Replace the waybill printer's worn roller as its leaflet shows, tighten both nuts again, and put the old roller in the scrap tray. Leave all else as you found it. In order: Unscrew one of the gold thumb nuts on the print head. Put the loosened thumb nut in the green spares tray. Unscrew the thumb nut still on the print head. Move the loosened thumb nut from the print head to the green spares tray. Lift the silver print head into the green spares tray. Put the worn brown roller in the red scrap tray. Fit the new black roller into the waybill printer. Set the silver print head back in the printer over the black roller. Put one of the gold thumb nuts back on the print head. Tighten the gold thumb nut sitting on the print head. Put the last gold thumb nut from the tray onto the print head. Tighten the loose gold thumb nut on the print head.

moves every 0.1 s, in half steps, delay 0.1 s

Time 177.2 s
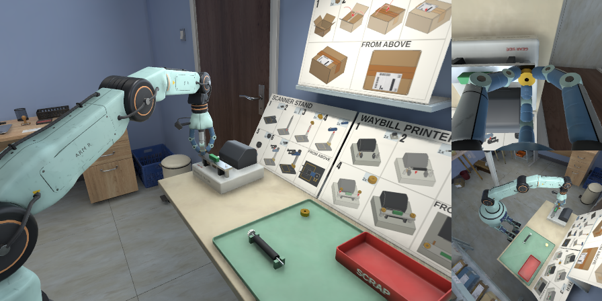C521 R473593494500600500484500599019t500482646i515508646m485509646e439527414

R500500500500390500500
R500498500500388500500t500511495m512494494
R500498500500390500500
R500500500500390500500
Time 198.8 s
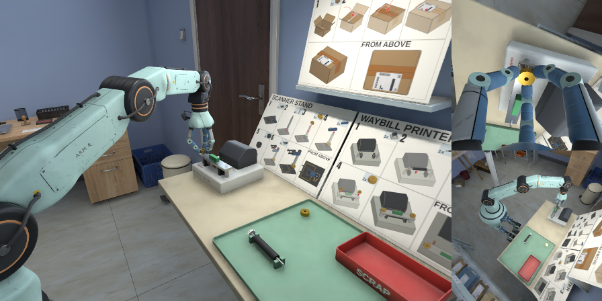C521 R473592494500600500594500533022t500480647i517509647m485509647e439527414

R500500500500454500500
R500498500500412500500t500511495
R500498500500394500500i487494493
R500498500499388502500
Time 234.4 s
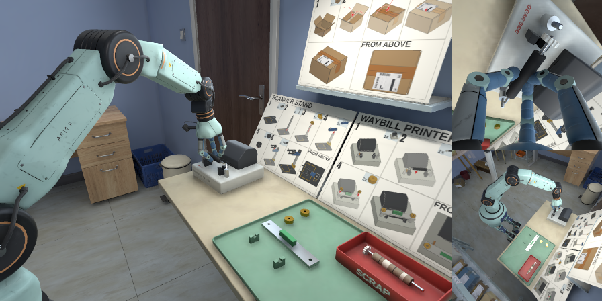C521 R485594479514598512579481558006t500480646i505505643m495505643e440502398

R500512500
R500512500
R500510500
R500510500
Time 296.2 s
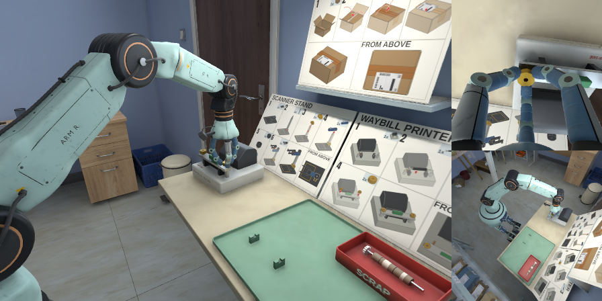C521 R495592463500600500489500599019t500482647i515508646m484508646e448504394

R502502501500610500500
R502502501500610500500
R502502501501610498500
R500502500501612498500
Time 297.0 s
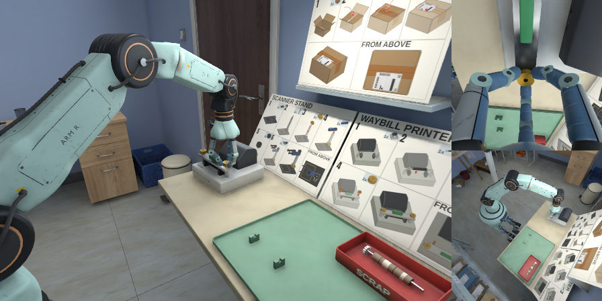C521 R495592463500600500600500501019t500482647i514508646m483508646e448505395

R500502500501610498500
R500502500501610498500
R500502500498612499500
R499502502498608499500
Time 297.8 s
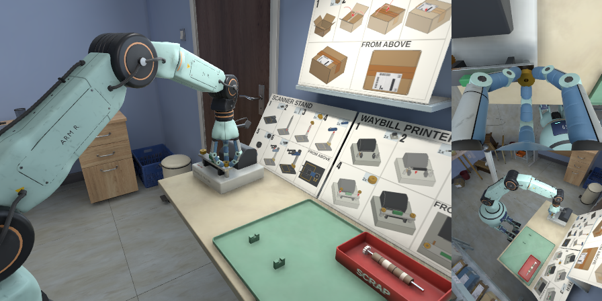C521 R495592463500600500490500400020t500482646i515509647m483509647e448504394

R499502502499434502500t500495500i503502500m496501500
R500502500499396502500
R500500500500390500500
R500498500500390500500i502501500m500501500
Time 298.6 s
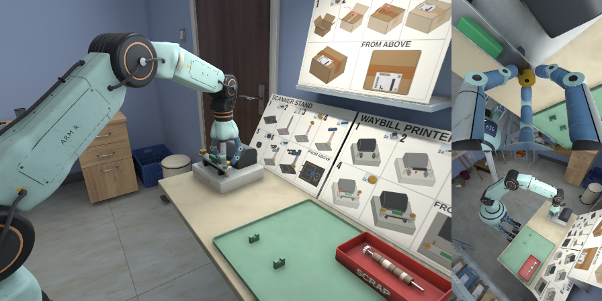C521 R495593463501600500578499438030t500477647i519511647m479511647e448504394

R500500500501390503500
R500500500501388503500
R501500498500390500500
R500500500500390500500
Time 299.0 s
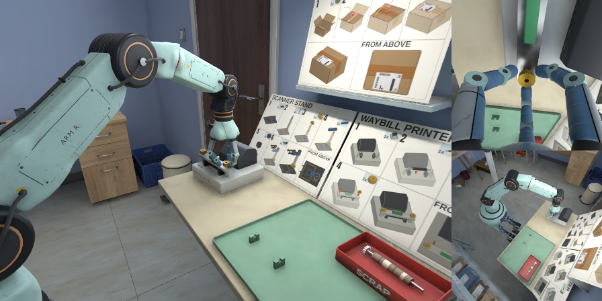C521 R495593463500600500597500526030t500477647i520512647m480511647e448504394

R500500500499390502500
R500502500499390502500
R500500500500390500500
R500500500500390500500
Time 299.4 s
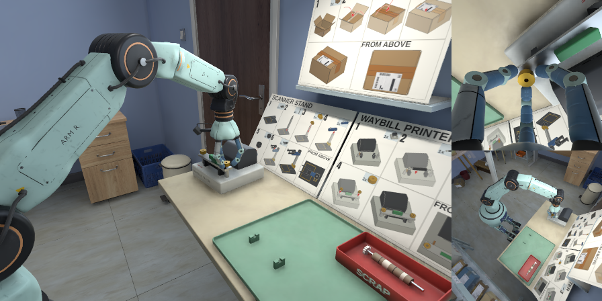C521 R495593463500600500545500589030t500477647i520512647m480511647e448504394

R500500500499388502500
R500500500499390502500
R500500500500388500500
R500500500500390500500
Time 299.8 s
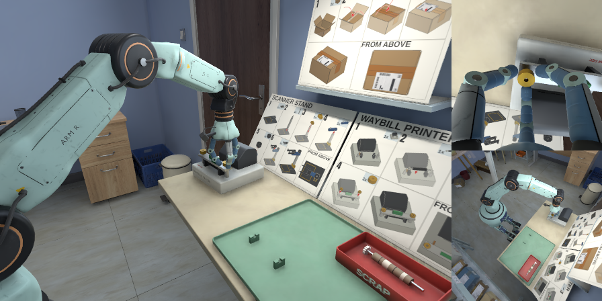C521 R495593463500600500464500593030t500477647i520512647m480511647e448504394

R500500500499392502500
R500500500499390502500
R500500500500390500500
R500500500500388500500
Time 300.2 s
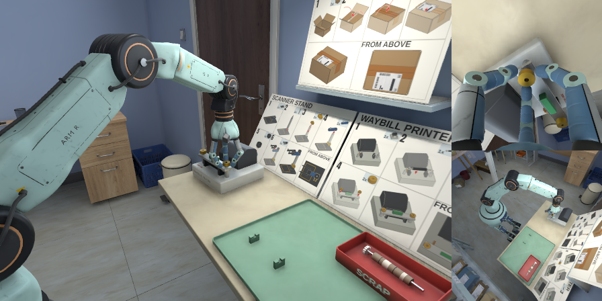C521 R495593463500600500407500537030t500477647i520512647m480511647e448505394

R500500500500388500500t500505500i495497500m505498500
R500500500500388500500
R500500500499398502500t500505500i495497500m505498500
R500500500499436502500t500505500i499499500m505497500
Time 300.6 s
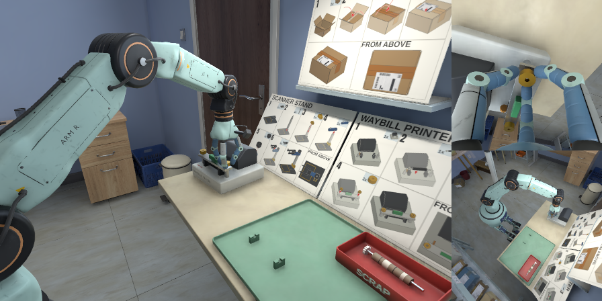C521 R495593463501600500411500455024t500480647i517510647m482510647e448504394

Rt500501500m505497500
Rt500503498i494495497m505497497
Rt500507496i488492494m509495494
Rt500509496i487492493m510494494
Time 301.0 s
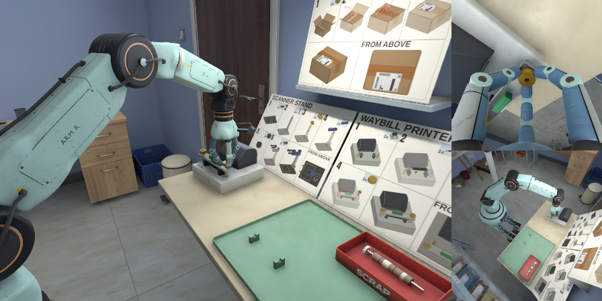C521 R495593463500600499427500432022t500481647i517511648m485509648e448505394

Ri488493494
R499498502501532498500
R499498502501578498500
R500500500500604500500
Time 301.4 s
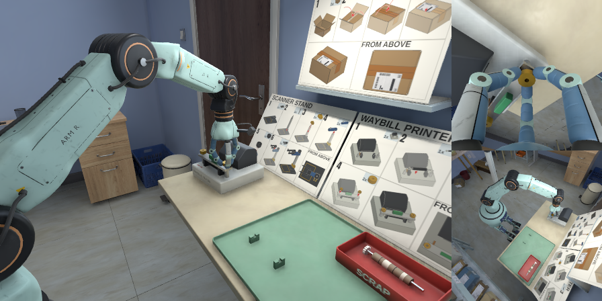C521 R495593463500600499425500434020t500482646i516510647m485509647e448504394

R502500501500612500500t500509496i486492493m511492494
R500498500501610498500t500510495i485492492m512492493
R500498500501612498500t500511495i484491492m513491493
R500500500500610500500
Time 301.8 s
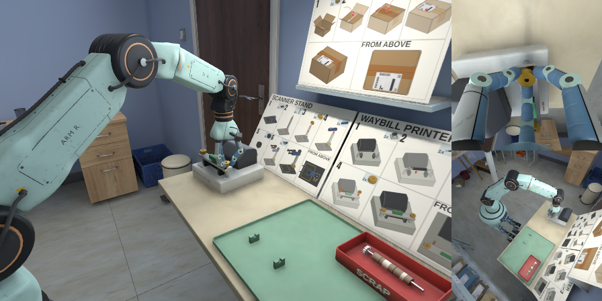C521 R495593463500600500400500505019t500482646i516510647m486509646e448504394

R500500500500610500500m512491493
R500498500501610498500i484492492
R500498500501612498500
R500500500500612500500
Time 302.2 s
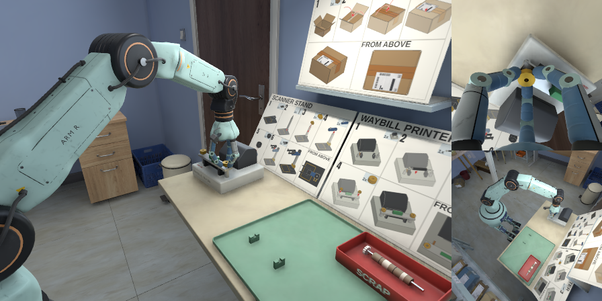C521 R495593463500600500436500577019t500482646i516509647m486509646e448504394

R500500500500612500500
R500498500500610500500
R500498500501612498500
R500500500501610498500
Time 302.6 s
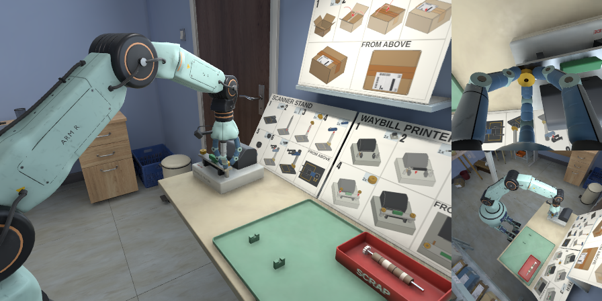C521 R495593463500600500526500597019t500482646i515510647m485509646e448505394

R500498500500610500500
R500500500500610500500
R500500500498610499500
R499498502501610498500
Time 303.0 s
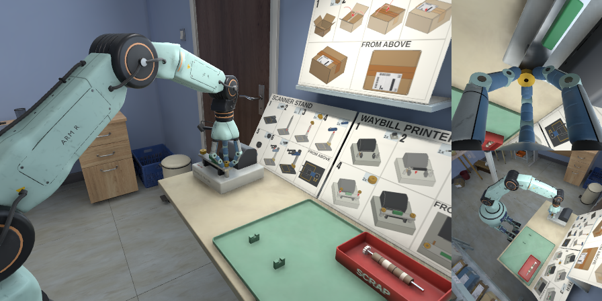C521 R495593463500600500589500546019t500482646i515510647m485509646e448505394

R499498502501610498500
R500498500501612498500
R500500500500612500500
R499500502500610500500
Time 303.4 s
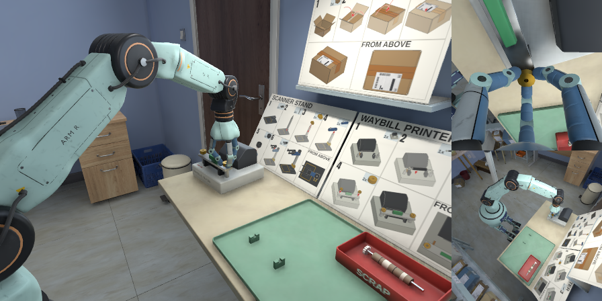C521 R495593463500600500594500465019t500482646i514510647m485509647e448504394

R499498502501610498500i486491492m513490492
R499498502499612497500
R499500502500612500500t500510496i487492493m512491493
R499500502500610500500t500504498i494496497m506496497
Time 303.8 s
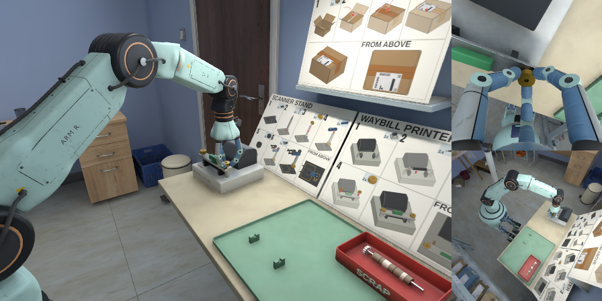C521 R495593463500600500537500407019t500482646i515510647m485509647e448504394

R499498502501608498500t500499500i500501500m499500500
R499500502501546498500t500497500i502501500m498501500
R500500500500456500500t500495500i503502500m496502500
R500500500499404502500m496501500
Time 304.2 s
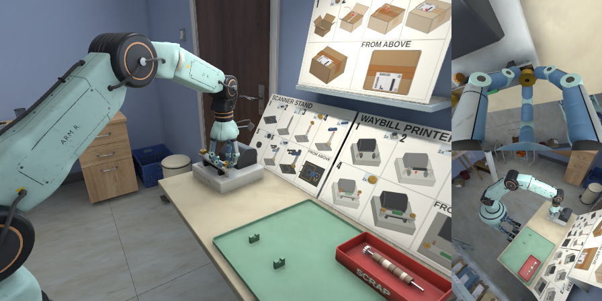C521 R495593463500600500474500403023t500481646i517512648m484511647e448504394

R500500500499390502500t500498500
R500500500500390500500i502500500
R500500500500390500500i502500499
R500500500500390500500t500499500
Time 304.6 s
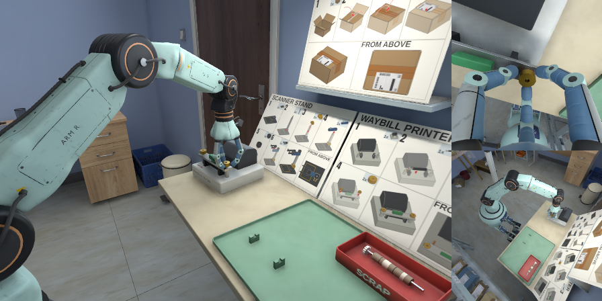C521 R495593463500600500549500413029t500477646i519513647m480511647e448504394

R500500500499390502500
R500500500499388502500i500499500
R500500500499388502500
R500500500499390502500
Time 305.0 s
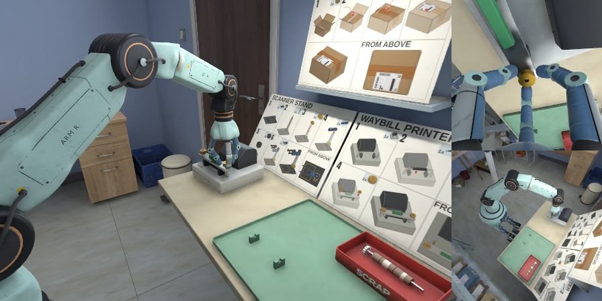C521 R495593463500600500598500479031t500476646i520512646m480512647e448505394

R500500500502390501500
R500500500502390501500
R501500498499388502500
R500502500497388501500
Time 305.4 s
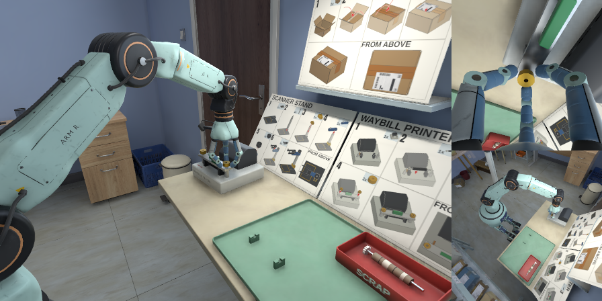C521 R495593463500600500582499558031t500476646i520511647m480512647e448504394

R500500500500390500500
R500498500500390500500
R500500500499388502500
R500502500499390502500
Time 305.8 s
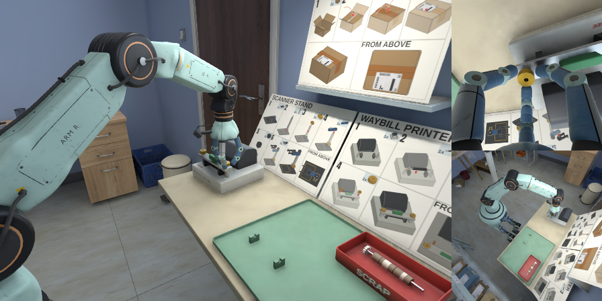C521 R495593463501600500512500599030t500476646i520511647m480512647e448504394

R500500500499392502500
R500498500500390500500
R500500500500388500500
R500500500499390502500
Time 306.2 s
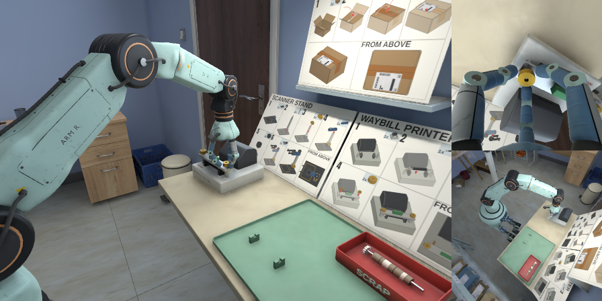C521 R495593463500600500434500575030t500476646i520511647m480512647e448504394

R500500500499388502500
R500500500500388500500
R500500500500390500500t500502500i498499500m503498499
R500500500499392502500t500505500i496498500m505497499
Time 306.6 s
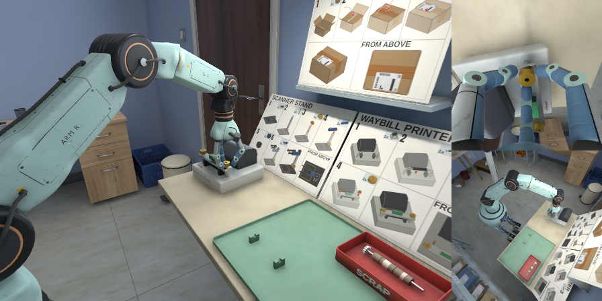C521 R495593463500600500400500501030t500476646i520511647m480512647e448504394

R500500500499390502500m505497500
R500500500502422501500t500505500i496498500m504498500
R500500500502468501500t500505500i500499500m502499500
R500500500500492500500t500503499i495497498m504498498
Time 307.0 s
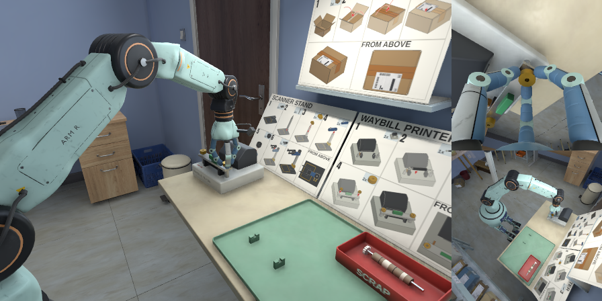C521 R495593463500600500425500434023t500481647i517510647m484509647e448504394

Rt500506496i491494495m509496495
Rt500507496i490494495m511495495
Rm510496495
hold
R500498500500502500500
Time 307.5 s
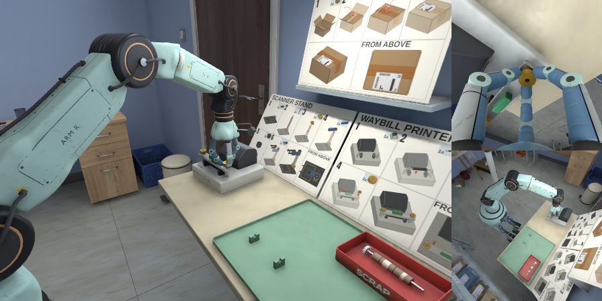C521 R495593463500600500427500431020t500482646i516509646m485508646e448505394

R500498500500534500500m509496496
R500500500500578500500
R500500500501604498500
R500498500501610498500t500508497i488496495m510493495
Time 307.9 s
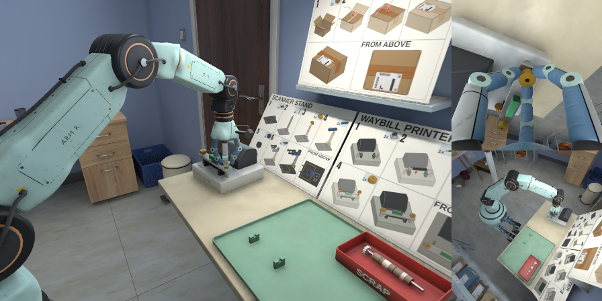C521 R495593463500600500407500464020t500482646i517508646m485509646e448505394

R500498500500610500500t500509496i486496494m511492494
R500500500500610500500i485495493m512491493
R500500500498610499500
R499498502498610499500i485495493
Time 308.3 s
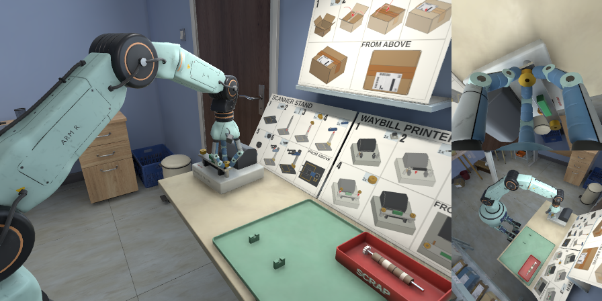C521 R495593463500600500411500545019t500482646i516508646m485509646e448504394

R499500502501610498500i486496493
R499500502501610498500
R500498500501612498500
R500498500500610500500
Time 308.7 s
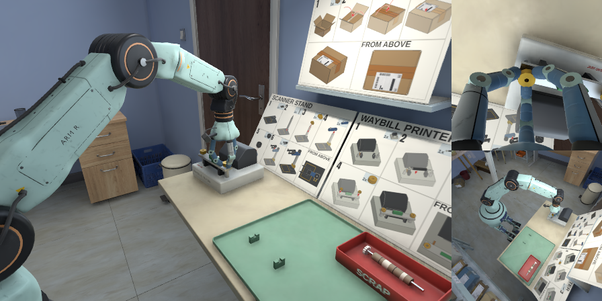C521 R495593463500600500474501597019t500482646i516508646m485508646e448505394

R499500502500610500500
R499500502501610498500
R500498500501610498500
R500498500501612498500
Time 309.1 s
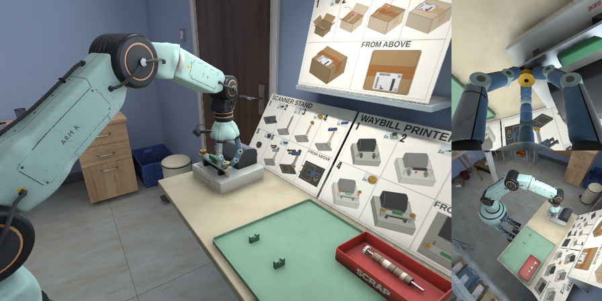C521 R495593463500600500554500584019t500482646i515508646m484508646e448505394

R500500500500610500500
R500498500501610498500i487497495
R500498500501612498500
R500498500501612498500
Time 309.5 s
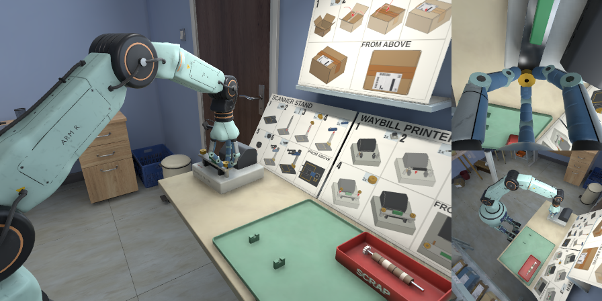C521 R495593463500600500598500518019t500482646i515509646m484508646e448504394

R500500500500614500500
R500500500500610500500
R500498500501610498500
R500498500501612498500
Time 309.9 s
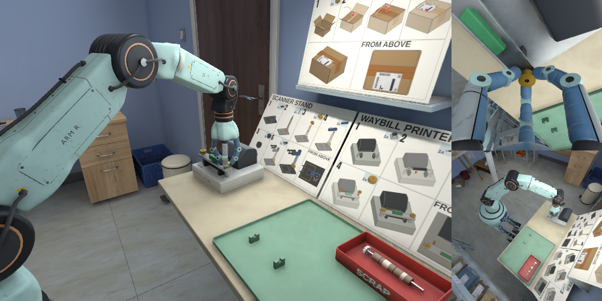C521 R495593463500600500579500438019t500482646i515509646m484508646e448505394

R500500500500610500500
R500500500500610500500i488495494m512493493
R500498500499610497500t500504499i495498498m506497498
R500498500499608497500t500499500i501500500m499500500
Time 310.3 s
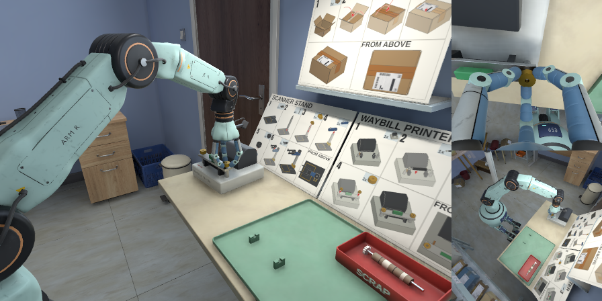C521 R495593463500600500507500400020t500482646i515509646m484508646e448505394

R500500500500546500500t500497500i502502500m498501500
R500500500499456502500t500496500i503502500m497501500
R500500500499404502500
R500500500500390500500t500499500
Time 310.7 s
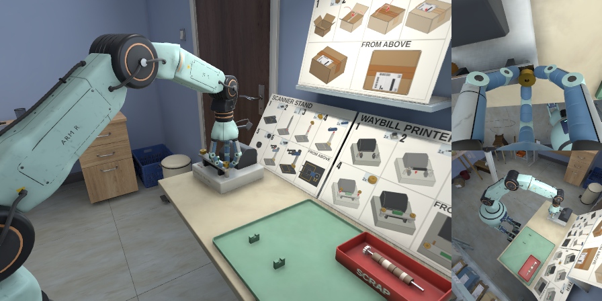C521 R495593463500600499499499400026t500479646i518511646m482509647e448505395

R500500500502388501500i501501500m499501500
R500500500501388503500t500499500m499501500
R500500500499392502500
R500500500500388500500i501500500m499501500
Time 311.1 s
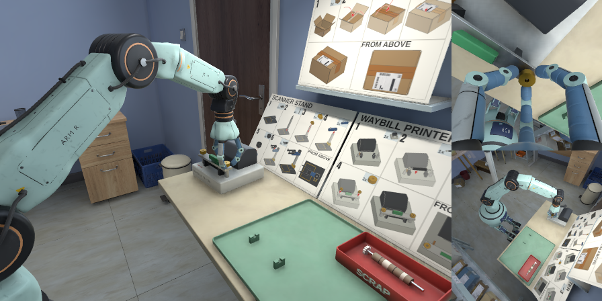C521 R495593463500600500574500432029t500478646i519512647m480510647e448505394

R500500500500388500500
R500500500499388502500
R500500500499390502500m500501500
R500500500500390500500
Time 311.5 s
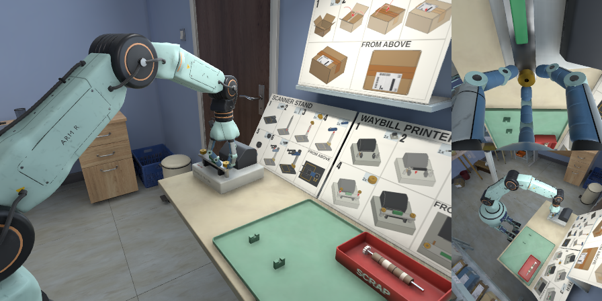C521 R495593463500600499600500510030t500477646i520512647m480511647e448505394

R500500500500390500500
R500500500499390502500
R500500500499390502500
R500500500499390502500
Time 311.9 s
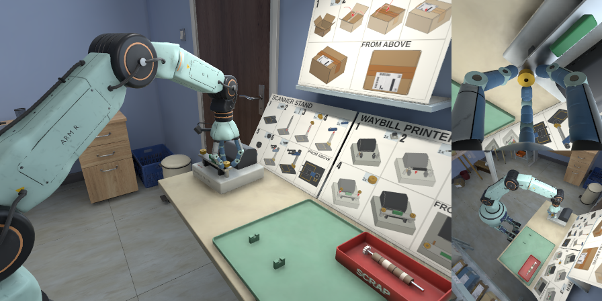C521 R495593463500600500559500580030t500477646i520512647m480512647e448504394

R500500500499390502500
R500500500499388502500
R500500500499388502500
R500500500500390500500
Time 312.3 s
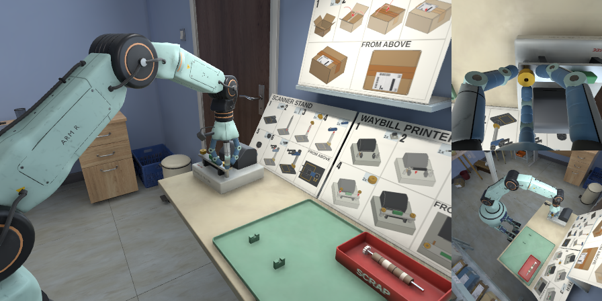C521 R495593463500600500480500598030t500477646i520512647m480512647e448505394

R500500500500390500500
R500500500499390502500
R500500500499388502500
R500500500502390501500
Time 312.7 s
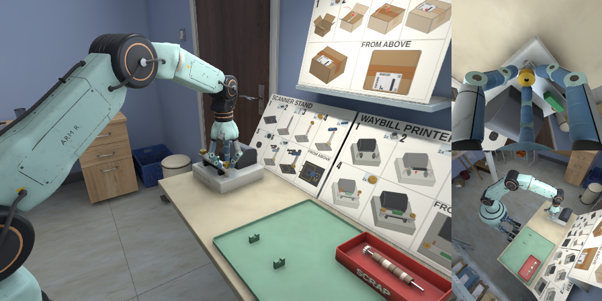C521 R495593463500600499414500551030t500477646i520512647m480512647e448505395

R500500500502390501500
R500500500500390500500t500502500i498499500m502498500
R500500500497390501500t500504500i496497500m505497500
R500500500499390502500t500504500
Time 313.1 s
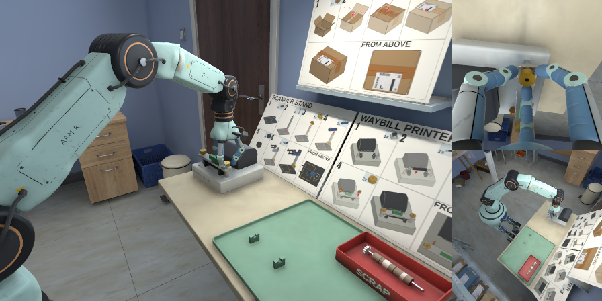C521 R495593463500600500404500471028t500478646i520511647m481511647e448504394

R500500500500424500500t500504500i495497500m505497500
R500500500500466500500t500499500i499500500m505497500
R500500500500492500500t500502499i496498498m505498498
Rt500507497i491495495m510496495
